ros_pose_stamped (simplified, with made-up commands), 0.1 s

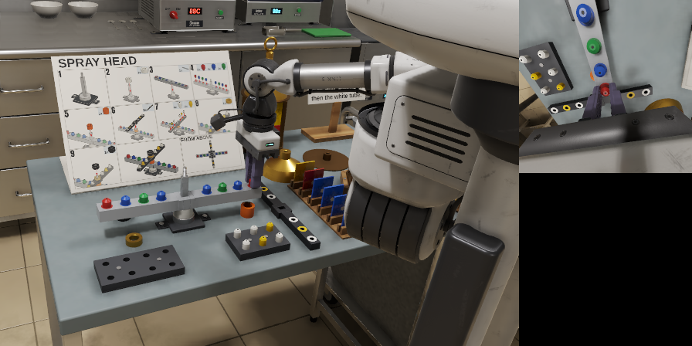R 655 -231 77, 0 1 -100, 92 -38 -1, 15. Base. Camera 45 507 590, 56 -69 -46, -75 -66 9
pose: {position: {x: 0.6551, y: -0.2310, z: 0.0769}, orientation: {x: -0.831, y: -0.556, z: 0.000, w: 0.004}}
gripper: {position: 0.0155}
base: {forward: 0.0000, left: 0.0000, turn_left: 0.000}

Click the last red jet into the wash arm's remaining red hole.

pose: {position: {x: 0.6553, y: -0.2309, z: 0.0630}, orientation: {x: -0.831, y: -0.556, z: 0.000, w: 0.004}}
gripper: {position: 0.0005}
base: {forward: -0.0002, left: 0.0000, turn_left: 0.000}
